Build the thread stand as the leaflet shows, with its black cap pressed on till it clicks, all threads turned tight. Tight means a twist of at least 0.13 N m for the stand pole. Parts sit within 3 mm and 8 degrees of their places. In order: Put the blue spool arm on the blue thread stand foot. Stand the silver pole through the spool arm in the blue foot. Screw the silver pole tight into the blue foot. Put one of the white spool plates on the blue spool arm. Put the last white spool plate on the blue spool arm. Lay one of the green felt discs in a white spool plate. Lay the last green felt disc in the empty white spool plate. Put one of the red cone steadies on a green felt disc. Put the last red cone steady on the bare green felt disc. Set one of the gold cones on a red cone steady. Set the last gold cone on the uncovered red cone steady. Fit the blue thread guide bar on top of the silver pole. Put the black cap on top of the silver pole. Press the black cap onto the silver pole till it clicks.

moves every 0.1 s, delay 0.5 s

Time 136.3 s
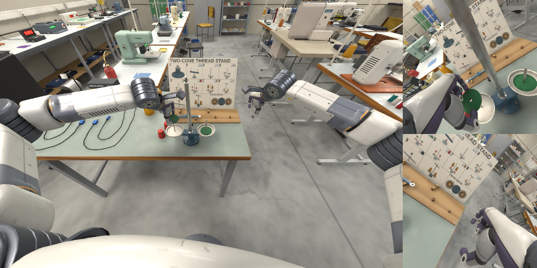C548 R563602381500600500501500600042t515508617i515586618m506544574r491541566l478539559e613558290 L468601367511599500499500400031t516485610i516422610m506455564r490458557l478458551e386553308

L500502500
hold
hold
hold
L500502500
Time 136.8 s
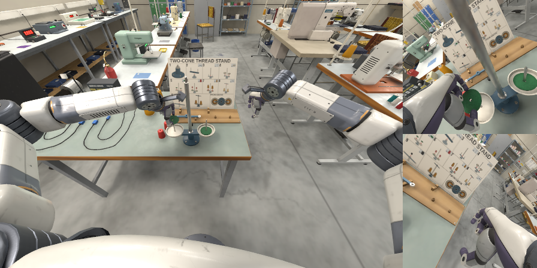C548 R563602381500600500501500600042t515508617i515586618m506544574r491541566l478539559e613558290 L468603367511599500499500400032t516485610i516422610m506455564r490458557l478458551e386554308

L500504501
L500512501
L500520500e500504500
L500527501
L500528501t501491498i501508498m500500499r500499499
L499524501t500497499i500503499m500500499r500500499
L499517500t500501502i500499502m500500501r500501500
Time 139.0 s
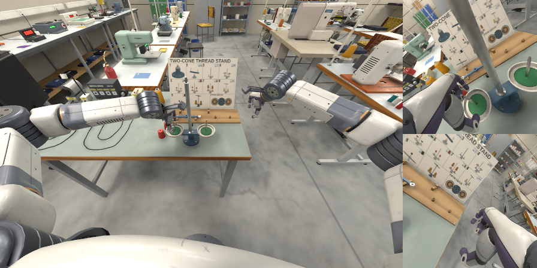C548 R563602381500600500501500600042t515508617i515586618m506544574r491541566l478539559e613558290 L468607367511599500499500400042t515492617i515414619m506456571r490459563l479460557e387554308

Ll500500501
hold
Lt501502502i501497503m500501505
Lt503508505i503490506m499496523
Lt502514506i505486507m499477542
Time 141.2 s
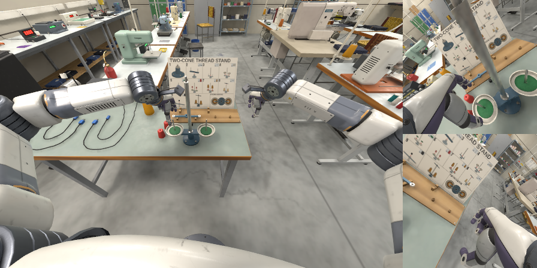C548 R563602381500600500501500600042t515508617i515586618m506544574r491541566l478539559e613558290 L467598369508600499492500400075t515496625i524407626m506405625r490459566l478461560e386550307

L490512512502517504500t500501500m500501500
L491512513503517504500t500496499i500504499m500503499l501500499e501500501
L491512513503517503500t500498500i500501500m500501500l501500500
L491512511503517503500t500495499i500503499m500503499
L492513510503517504500t499500500i500499500m500500501
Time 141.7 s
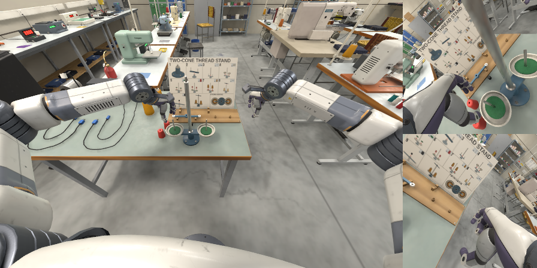C548 R563602381500600500501500600042t515508617i515586618m506544574r491541566l478539559e613558290 L462604376500600500463500407050t515486625i524422626m506420626r490459566l478461560e384552306

L493513510503517504500t500501500m500499500
L493513510504517503500
L494512509504516502500t500501500
L495510506503514502500
L496508505502511502500
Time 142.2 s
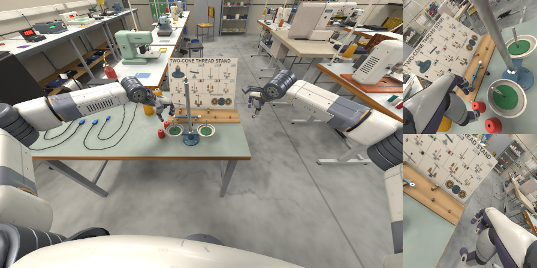C548 R563603381500600500502500600042t515508617i515586618m506544574r491541566l478539559e613558290 L456611383494600506434500425042t515482624i524425625m506424625r490459566l479461560e385555306

L497505503502507502500
L499502502501504501500
hold
L500501500
hold
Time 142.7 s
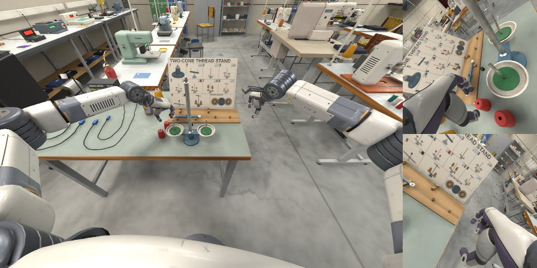C548 R563602381500600500502500600042t515508617i515586618m506544574r491541566l478539559e613558290 L453618388491599514415500447045t515483624i524424625m506423625r490459566l479461560e386558307

hold
hold
L499507500
L499515499
L500524499
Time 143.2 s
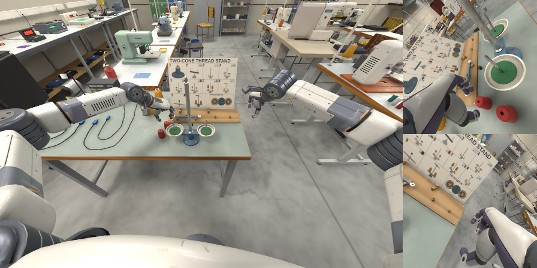C548 R563602381500600500501500600042t515508617i515586618m506544574r491541566l478539559e613558290 L453619389491598515413500451045t515483624i524424625m506423625r490459566l479461560e386559307

L500528500t500495500i500505500m500505500e503509501
L500523500e503505502
L500511500t500495500i500505500m500505500
L500503500t500496500i500505500m500505500
Lt500496500i500505500m500505500
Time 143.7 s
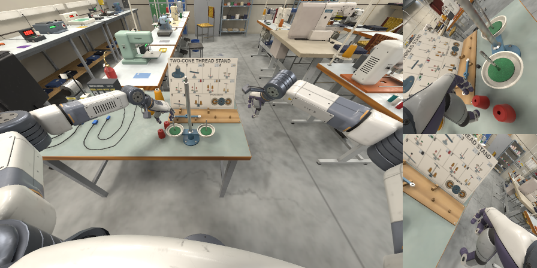C548 R563602381500600500501500600042t515508617i515586618m506544574r491541566l478539559e613558290 L453624389491598515413500451045t515483624i524424625m506423625r490459566l479461560e387561307

Lt500496500i500505500m500505500
Lt500499500i500505500m500505500
Li500501500m500501500
Lt500493498i499502499m500501499r500500499l500500499
Lt501486497i499504498m500503498r500500497l500500497
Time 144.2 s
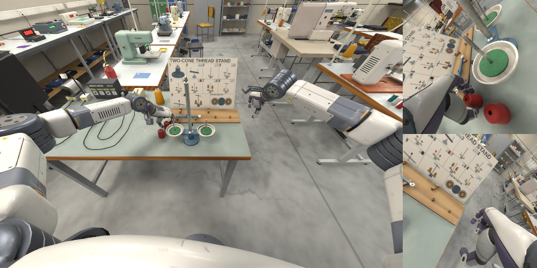C548 R563602381500600500501500600042t515508617i515586618m506544574r491541566l478539559e613558290 L453630389491598515413500451030t515477624i524432625m506431625r490459566l479461560e388562308

Lt501484497i499507498m500506498
L500499500t501487497r500500497l501500497
L500493500t501487497i499508498m500507498r500500497
L500485499l500500498
L500475495r499500497l500500498
L500466490
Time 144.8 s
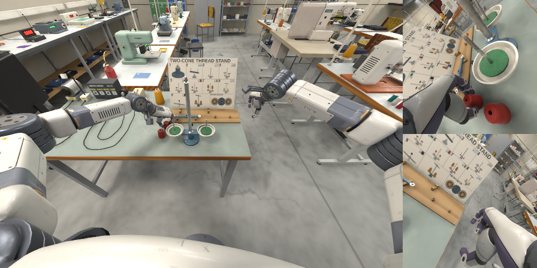C548 R563602381500600500501500600042t515508617i515586618m506544574r491541566l478539559e613558290 L453630388491598515413500451027t515475624i524433625m506433625r490459564l479461558e388562308

L501460480500498500500r500499497l500499498
L502458471500497500500
L504459465500497500500
L506462462500496500500r500499498l500499499e483485480
L511467460499496500500e487486484
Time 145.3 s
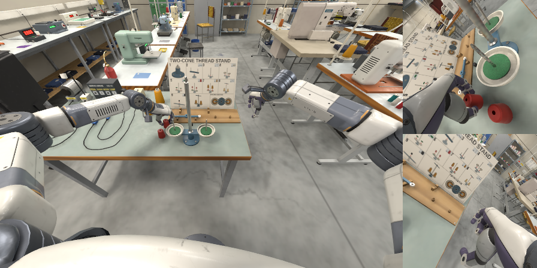C548 R563602381500600500501500600042t515508617i515586618m506544574r491541566l478539559e613558290 L453623387491598516413500451026t515474624i524433625m507433625r490460560l479461554e385559306

L517470459499496500500e493486489
L526476462499496500500r499499499l500499499e498491498
L534481465499497500500e506493508
L541487469499497500500e512493517
L545490473500497500500
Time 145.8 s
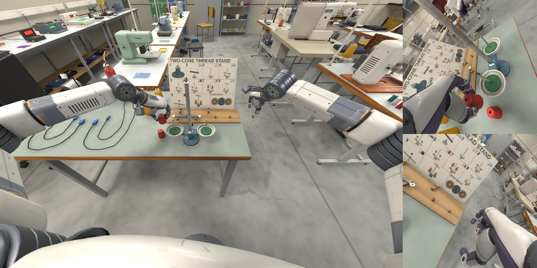C548 R563603381500600500501500600042t515508617i515586618m506544574r491541566l478539559e613558290 L454602371490598516416500446026t515474624i524433625m507433625r490458557l478459552e376551296

L548493478500497500500
L550495485500497500500
L550498498499497500500
L549501513499495499500e546493535
L542504529500494499500
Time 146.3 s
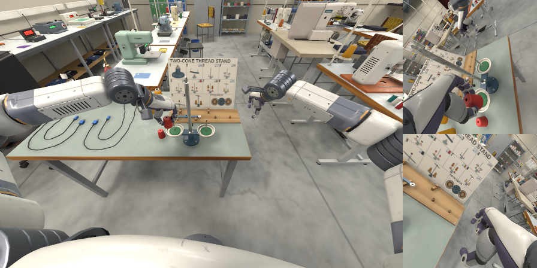C548 R563603381500600500502500600042t515508617i515586618m506544574r491541566l478539559e613558290 L468592353489598515419500441026t515474624i524433625m507433625r490457556l478458551e378547299

L533505537500495500500
L524507537500496500500
L517507532501497500500
L510506522501498500500
L505504513
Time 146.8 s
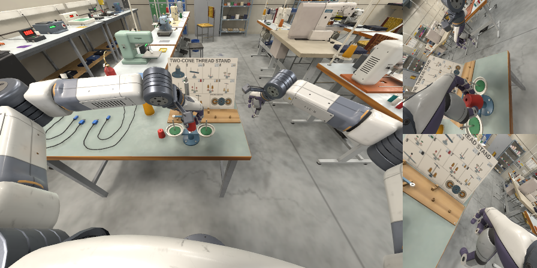C548 R563602381500600500502500600042t515508617i515586618m506544574r491541566l478539559e613558290 L496590350488598513424500435026t515474624i524433625m507433625r490457556l478458551e402544319

L502502506
hold
L500500501
hold
hold
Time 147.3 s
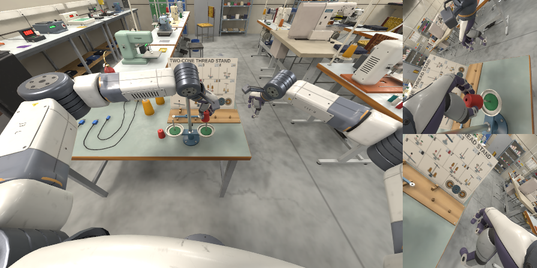C548 R563603381500600500502500600042t515508617i515586618m506544574r491541566l478539559e613558290 L507593365487598513428499431026t515474624i524433625m507433625r490457556l478458551e414546325

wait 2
L501501499
L501503498
L501503498
L500503500
L500504500
L500507500
